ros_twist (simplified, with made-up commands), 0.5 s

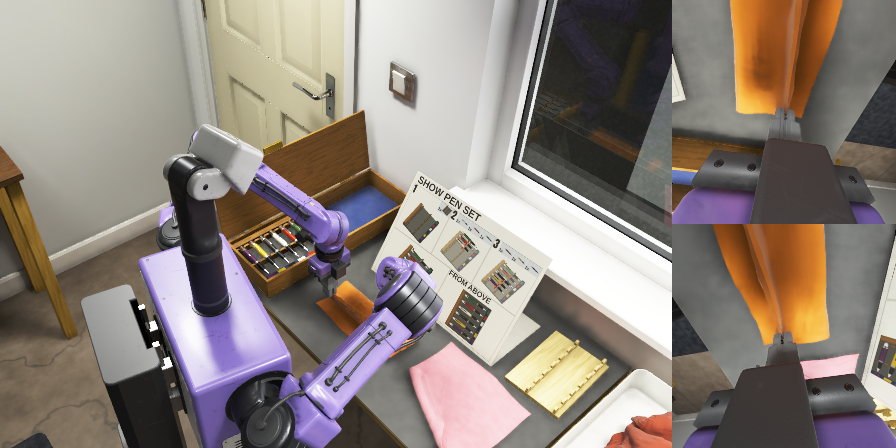R 458 43 46, 0 0 -100, 98 22 0, 2. L 397 249 45, 0 0 -100, -97 -23 0, 3. Base. Camera -117 -810 1309, 34 67 -66, 89 -45 0

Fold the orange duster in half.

right_twist: {linear: {x: 0.029, y: 0.007, z: -0.048}, angular: {x: 0.00, y: 0.00, z: 0.02}}
right_gripper: {position: 0.018}
left_twist: {linear: {x: 0.028, y: 0.007, z: -0.049}, angular: {x: 0.00, y: 0.00, z: 0.00}}
left_gripper: {position: 0.019}
cmd_vel: {linear: {x: 0.000, y: 0.000}, angular: {z: 0.000}}
